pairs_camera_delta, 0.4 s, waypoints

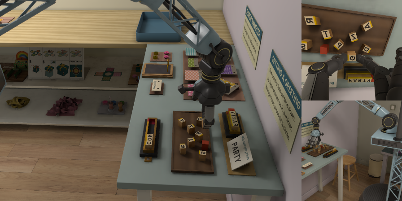R 195 66 1077, 3 77 64, 3 -64 77, 18, tips 0 -22 176, 30 115 165, 0 19 178, -30 114 165. Base. Camera 731, -3 -83 -56

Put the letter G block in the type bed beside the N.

position x=-56 y=-20 z=-23 rotation rx=+0.8 ry=+22.9 rz=+16.0 grip=-15 thumb thumb_x=+0 thumb_y=+5 thumb_z=-2 index index_x=+0 index_y=-7 index_z=+5 middle middle_x=+0 middle_y=-7 middle_z=-2 ring ring_x=+0 ring_y=-8 ring_z=+5 | base forward=+0 left=+0 turn_left=+0.0
